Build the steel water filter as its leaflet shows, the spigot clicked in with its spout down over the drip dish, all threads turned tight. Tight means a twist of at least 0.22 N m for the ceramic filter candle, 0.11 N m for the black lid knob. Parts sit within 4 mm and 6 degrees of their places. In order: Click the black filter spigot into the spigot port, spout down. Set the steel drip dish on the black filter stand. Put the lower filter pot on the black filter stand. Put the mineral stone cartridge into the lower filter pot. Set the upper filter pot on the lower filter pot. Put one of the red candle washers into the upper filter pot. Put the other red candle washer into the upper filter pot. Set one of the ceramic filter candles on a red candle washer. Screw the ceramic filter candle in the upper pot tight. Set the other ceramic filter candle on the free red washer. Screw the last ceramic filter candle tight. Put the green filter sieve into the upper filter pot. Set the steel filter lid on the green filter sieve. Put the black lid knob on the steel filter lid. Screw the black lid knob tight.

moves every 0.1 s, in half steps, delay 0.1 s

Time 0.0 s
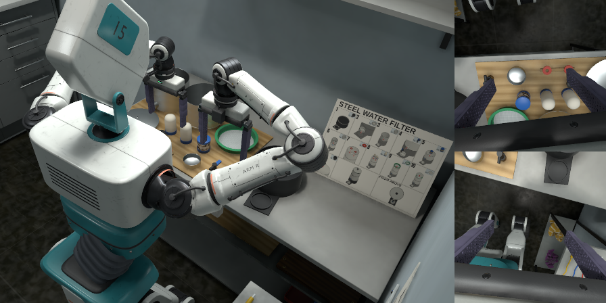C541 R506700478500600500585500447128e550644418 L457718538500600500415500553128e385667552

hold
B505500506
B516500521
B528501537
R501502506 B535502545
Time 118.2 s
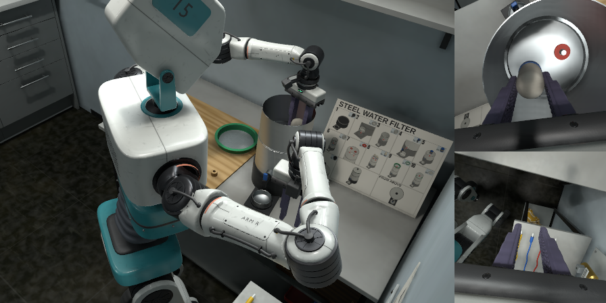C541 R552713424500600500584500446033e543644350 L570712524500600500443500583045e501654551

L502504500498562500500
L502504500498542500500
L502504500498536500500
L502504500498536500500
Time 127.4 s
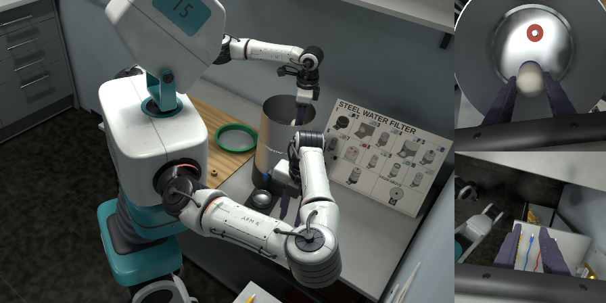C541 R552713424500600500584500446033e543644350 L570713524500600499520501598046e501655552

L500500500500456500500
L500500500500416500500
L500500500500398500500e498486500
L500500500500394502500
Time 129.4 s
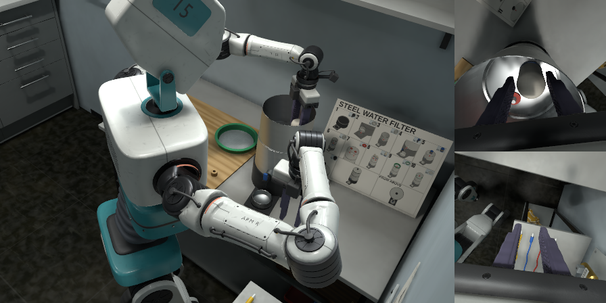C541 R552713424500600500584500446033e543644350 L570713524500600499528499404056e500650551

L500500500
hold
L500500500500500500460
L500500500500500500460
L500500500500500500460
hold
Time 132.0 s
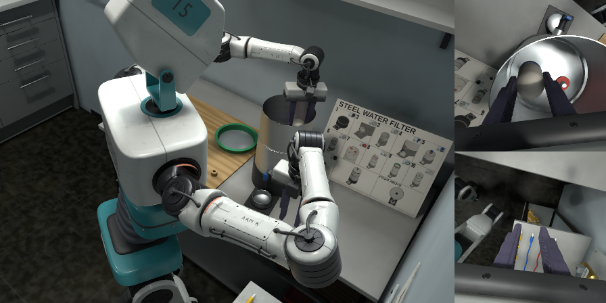C541 R552713424500600500584500446033e543643350 L570713524499600499400499497046e501653551

hold
L500520502500504498500
hold
hold
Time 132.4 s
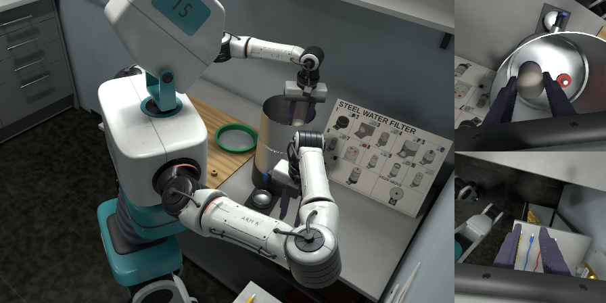C541 R552713424500600500584500445033e543643350 L570713524499600499400499503046e501653551

L500524502
L500526502
L500528502500508498500
L500528502500512498500
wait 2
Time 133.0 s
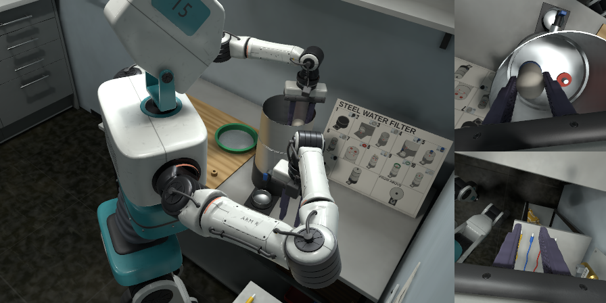C541 R552713424500600500584500446033e543643350 L570713524500600500400500506046e501653551

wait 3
L500516502500502500510
L500508502500500500500
L500506502
hold
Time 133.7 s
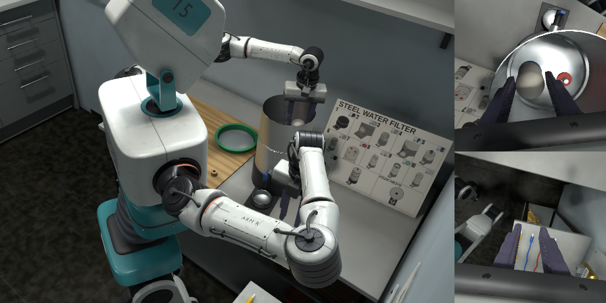C541 R552713424500600500584500446033e543644350 L570714524500600500400500507056e501653551

L500498500
hold
hold
hold
hold
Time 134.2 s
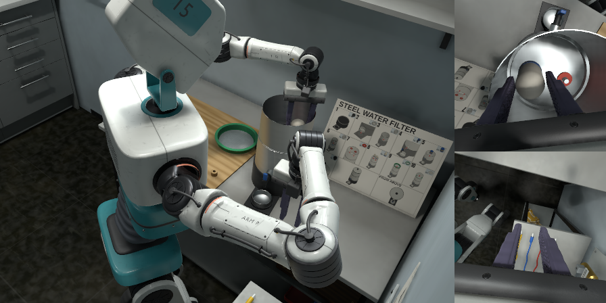C541 R552713424500600500584500445033e543643350 L570714524500600500400500507056e501653552

hold
L500476500
L500448500
L500422500
L496410501500498500500
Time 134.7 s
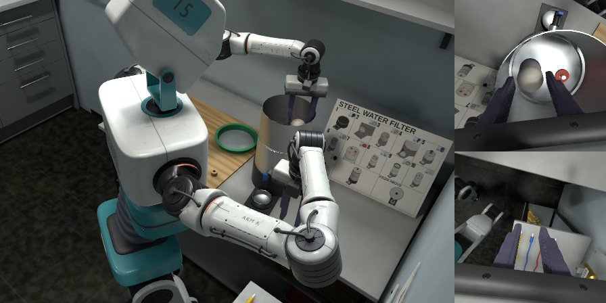C541 R552713424500600500584500446033e543643350 L570706524500600500400500507056e501651551

L481418510500496500500
L463438521500494500500
L439454536500490500500
L421466547500486500500e431472565
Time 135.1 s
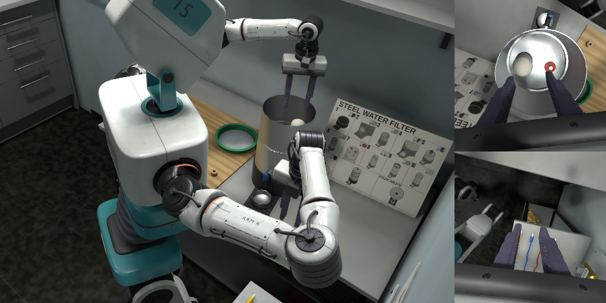C541 R552713424500600500584500446033e543643350 L562688529501600500400501502056e494641555

L410486550500484502500e416474568
L405504551500482502500e414494570
L405512553500482502500e413506565
L404514555500484502500
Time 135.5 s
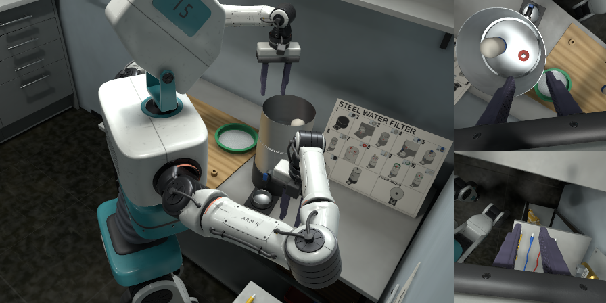C541 R552713424500600500584500445033e543644349 L544687539501600500400501490056e480638567

L409524552500484502500
L414536549500484502500
L416548548499486504500
L416556548499486504500
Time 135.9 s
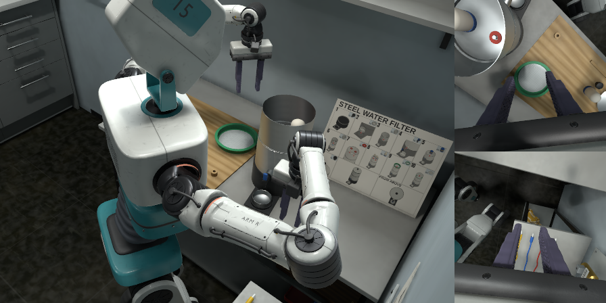C541 R552713424500600500584500446033e543644349 L525693550502600500402502479056e460643579

L417558546500486502500
L419558546500484502500
L419556546500484502500
L419556546500486502500
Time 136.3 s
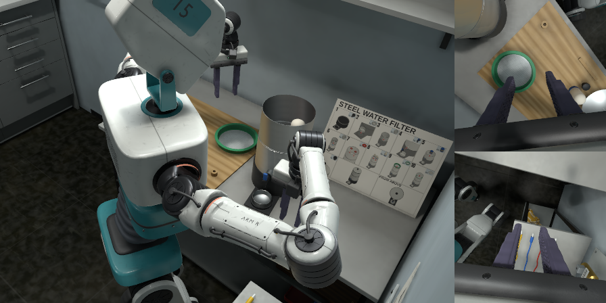C541 R552713424500600500584500445033e543644349 L504707562501600500406501466056e434656585

L419558546500486502500
L419556546500486500500
L419556546500486500500
L419556546502486502500
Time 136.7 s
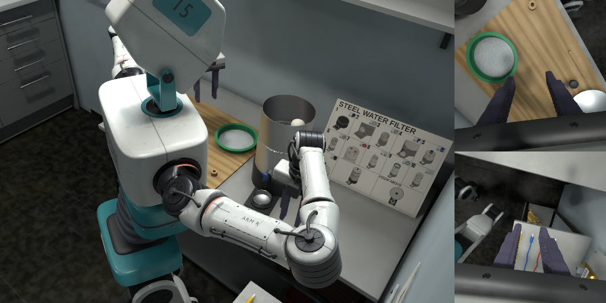C541 R552713424500600500584500446033e543644349 L488718571501600499410501457056e417663583

L419556546502486502500
L421556547500486500500
L419558546500486500500e424524451
L419556546502486502500e436522454
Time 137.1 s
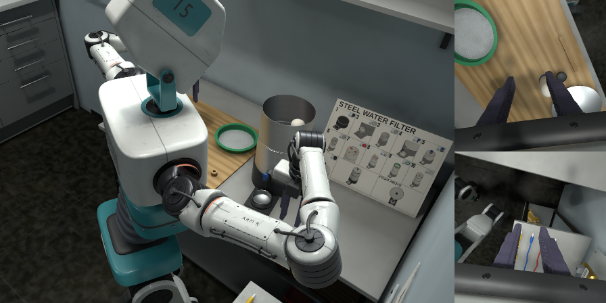C541 R552713424500600500584500445033e543644349 L470731581501600499415500448056e397669574

L423554545502486502500e446514456
L430552542502486500500e452510457
L453546527e469504471
L477538513500496500500e492504490
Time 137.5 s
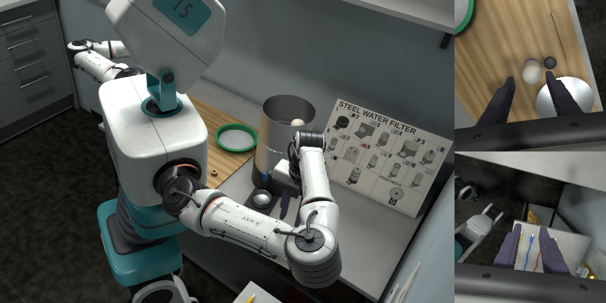C541 R552713424500600500584500445033e543644349 L454743590501600500421500439056e384673564

L493522505e497498497
Le500498500
hold
hold
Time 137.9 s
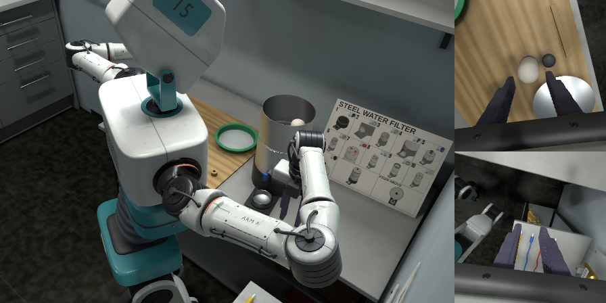C541 R552713424500600500584500446033e543644350 L452747591501600500421500438056e383673562

hold
hold
L503514503
L505532503502500502500
L504548501
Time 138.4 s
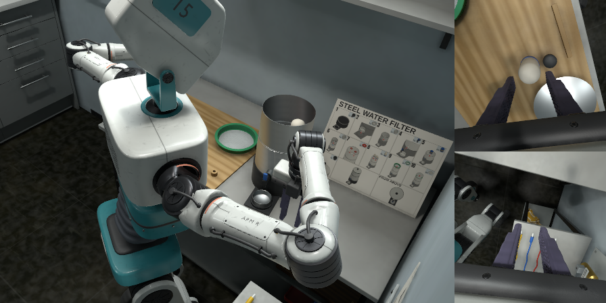C541 R552713424500600500584500446033e543644350 L453751592500600500421500439056e384673564

L502552500
L500546502e505502505
L500536500
L502528500
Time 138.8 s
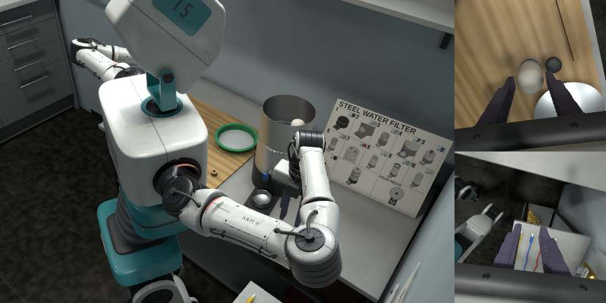C541 R552713424500600500584500446033e543644350 L453760592499600500421500438056e386672565

L500520500
L500510500
hold
hold
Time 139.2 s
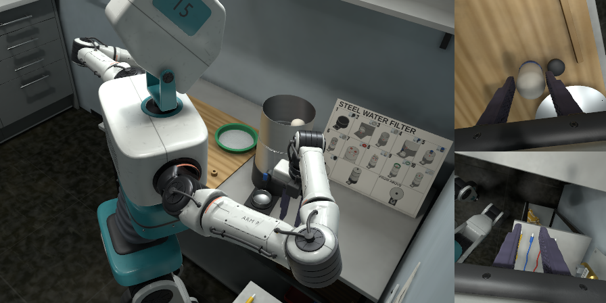C541 R552713424500600500584500446033e543643350 L453764592499600500421500438056e387672567

hold
L500500500500500500460
L500500500500500500460
L500500500500500500460
hold
L500500500500500500460
L500500500500500500490
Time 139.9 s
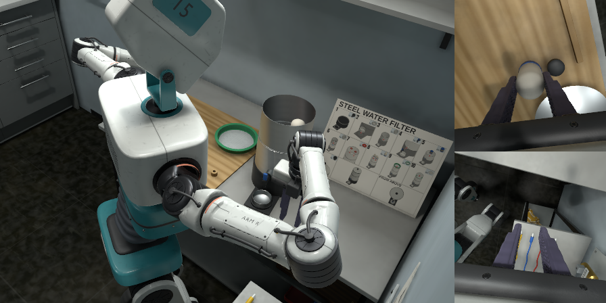C541 R552713424500600500584500445033e543643350 L453764592499600501421500438046e387672566

L500500500500500500490
L500500500500500500490
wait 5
L507476497
L516452491500496500500
L536438477500488500500
L557432465500482500500e523506519
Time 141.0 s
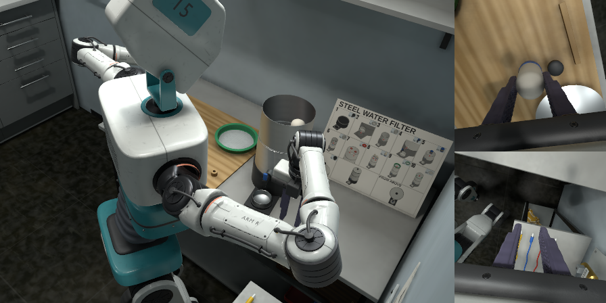C541 R552713424500600500584500446033e543643350 L456757590499600501423500436046e387672566

L568428461500480500500
L568426459500480500500
L566428457498480500500
L568428459498480500500
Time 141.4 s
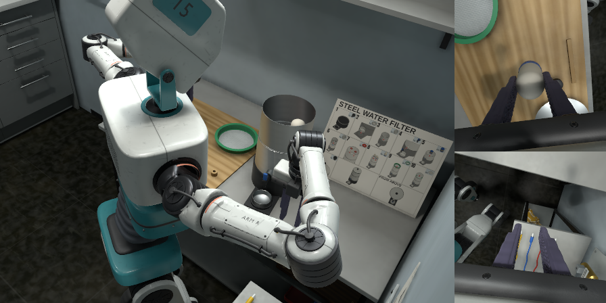C541 R552713424500600500584500445033e543643350 L470741581499600501433500425046e394671572

L568426459500480500500
L568426459500480500500
L568428457498478500500
L568428459498478498500
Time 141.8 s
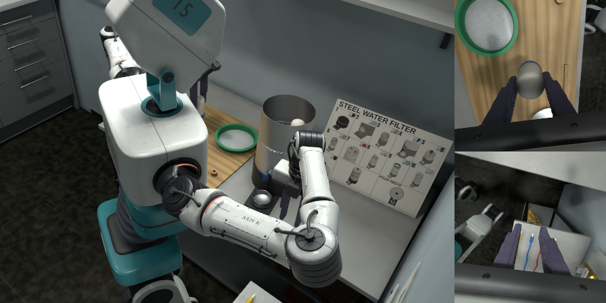C541 R552713424500600500584500446033e543643350 L485724572499600500446500416046e409666580

L568426459500480498500
L568426457500480500500
L568428459500480500500e585450504
L570428460500480500500e580446497
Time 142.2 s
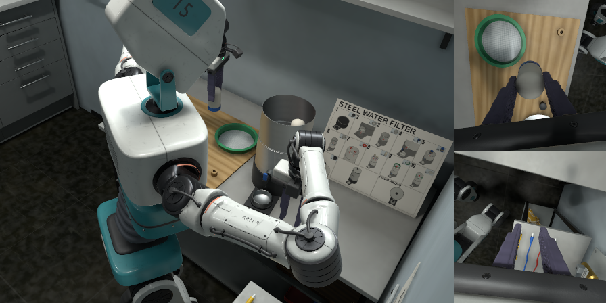C541 R552713424500600500584500446033e543643350 L500708563499600500460500408046e428658585

L568426459500478498500
L568426459500478498500
L568426459500480500500
L568428459500480500500
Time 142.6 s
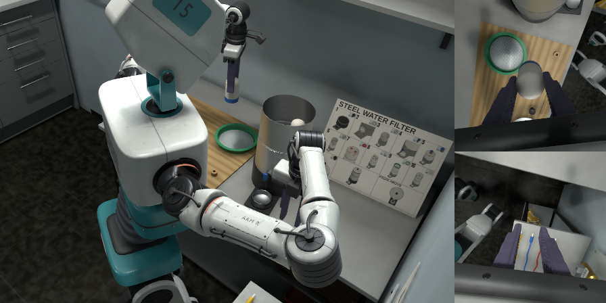C541 R552713424500600500584500446033e543644350 L517690553499600500478500402046e452643581

L568430459500480498500e568446461
L564436460500482498500e559438453
L568456457500480498500e562448450
L577478455500476498500e568466449
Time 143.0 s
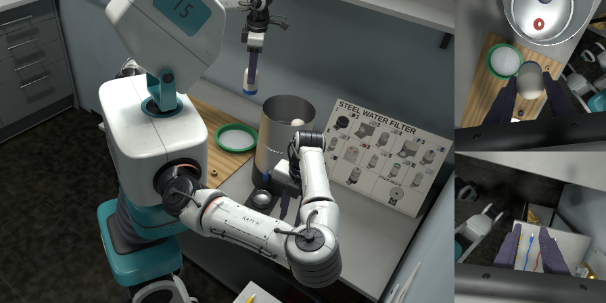C541 R552713424500600500584500446033e543644350 L531677545499600500491500400046e463633574

L581492454500476498500
L579500453500478498500
L561522462500482498500
L540548474500486498500
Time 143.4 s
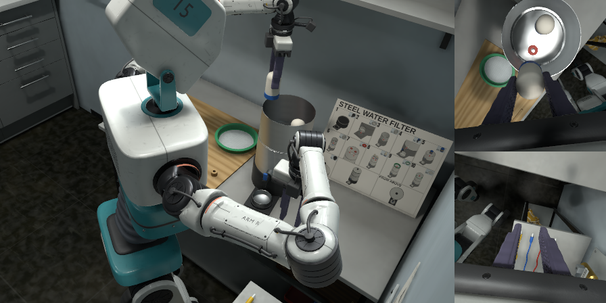C541 R552713424500600500584500445033e543643350 L548676534499600500509500400046e479628561

L521576490
L506592499
L500598500
L498592500
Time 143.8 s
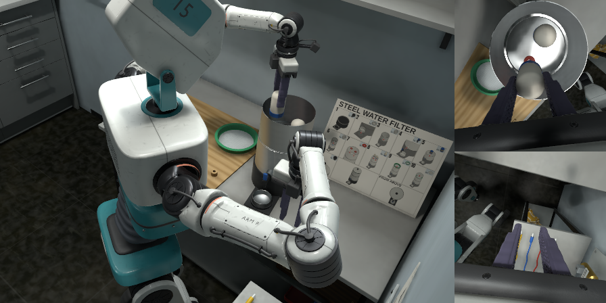C541 R552713424500600500584500446033e543644350 L552694532500600500514500401046e484634561

L500572500e502524511
L500546500
L500522500
hold
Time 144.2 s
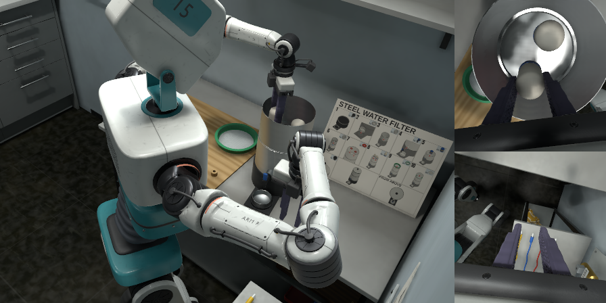C541 R552713424500600500584500445033e543644350 L552708532500600500513500401046e484640564

hold
hold
L502500502500500502500
L502504502
L502504500
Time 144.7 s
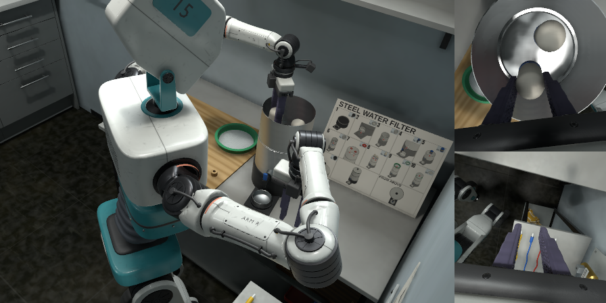C541 R552713424500600500584500445033e543644350 L552708532499600500513500401046e485641564

hold
hold
hold
L500504500
L500508500
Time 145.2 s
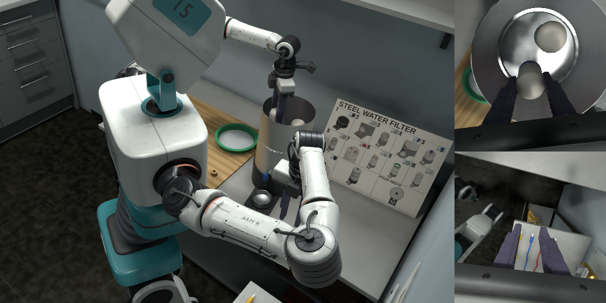C541 R552713424500600500584500446033e543644350 L552709532499600500513500401046e485641564

L498510500
L498510500
L500508502
L500506502
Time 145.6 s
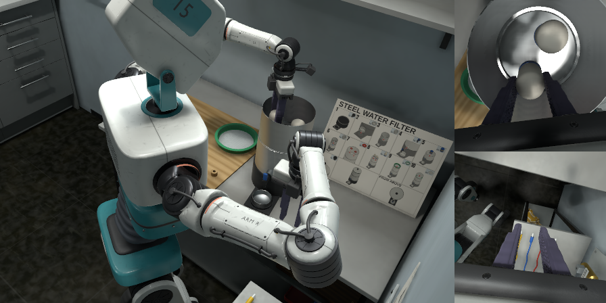C541 R552713424500600500584500446033e543644350 L552711532499600500513500401046e485642565

L500504500
L500504500
hold
hold
L500504500500544500500
